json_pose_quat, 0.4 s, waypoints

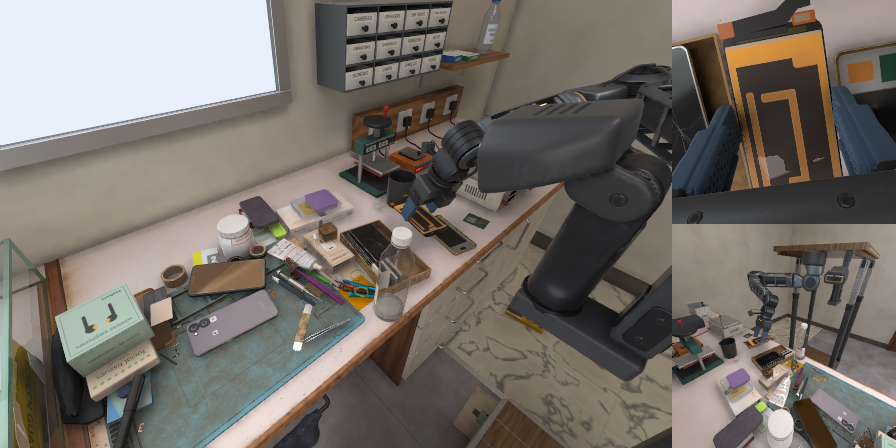R 748 -60 95, 36 -10 -93, -24 -97 1, 68. Camera 414 495 540, 60 -50 -62, -64 -77 1
{"arm": {"position": [0.748, -0.060, 0.095], "rotation": [0.026, 0.974, -0.120, 0.188], "gripper": 0.068}}

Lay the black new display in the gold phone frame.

{"arm": {"position": [0.717, -0.125, 0.075], "rotation": [0.025, 0.974, -0.119, 0.189], "gripper": 0.063}}
